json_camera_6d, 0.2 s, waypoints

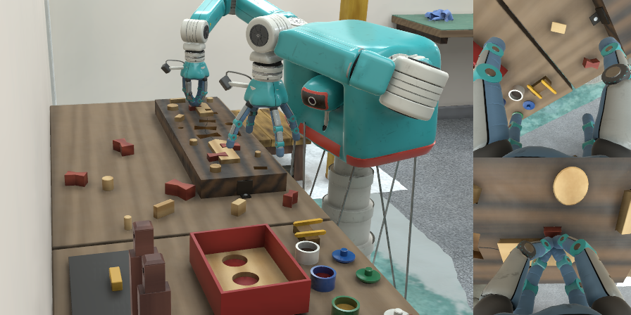R -127 -171 1903, -3 93 37, 49 -31 81, 0, tips 0 -6 124, 8 0 124, 0 7 124, -9 0 124. L 55 -37 1260, -3 93 36, -39 -34 86, 126, tips 0 73 123, 73 0 123, 0 -73 123, -73 0 123. Base. Camera 599, 3 -93 -36
{"right": {"position": [-0.127, -0.171, 1.903], "rotation": [-0.869, -0.202, 0.453, 0.495, -0.305, 0.813], "gripper": 0.000, "thumb": [0.000, -0.006, 0.124], "index": [0.008, 0.000, 0.124], "middle": [0.000, 0.007, 0.124], "ring": [-0.009, 0.000, 0.124]}, "left": {"position": [0.055, -0.037, 1.260], "rotation": [-0.922, 0.112, -0.371, -0.386, -0.344, 0.856], "gripper": 0.126, "thumb": [0.000, 0.073, 0.123], "index": [0.073, 0.000, 0.123], "middle": [0.000, -0.073, 0.123], "ring": [-0.073, 0.000, 0.123]}, "base": [0.000, 0.000, 0.000]}

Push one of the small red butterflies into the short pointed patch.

{"right": {"position": [-0.127, -0.159, 1.908], "rotation": [-0.871, -0.195, 0.451, 0.491, -0.310, 0.814], "gripper": 0.000, "thumb": [0.000, 0.022, 0.102], "index": [-0.028, 0.000, 0.091], "middle": [0.000, -0.029, 0.091], "ring": [0.028, 0.000, 0.091]}, "left": {"position": [0.054, -0.037, 1.261], "rotation": [-0.922, 0.114, -0.370, -0.386, -0.343, 0.856], "gripper": 0.126, "thumb": [0.000, 0.073, 0.123], "index": [0.073, 0.000, 0.123], "middle": [0.000, -0.073, 0.123], "ring": [-0.073, 0.000, 0.123]}, "base": [0.000, 0.000, 0.000]}
